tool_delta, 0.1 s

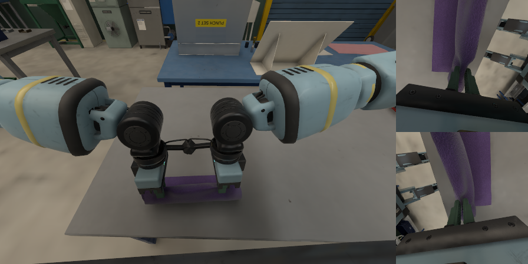R 64 388 149, 2 98 -22, -6 22 97, 7. L -100 389 139, 1 98 -21, 5 -21 -98, 13. Base. Head -3 48. Camera 476, 0 74 67, 100 0 0

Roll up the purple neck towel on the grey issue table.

R499498508511500500501 L500502508489500500494 B500500500
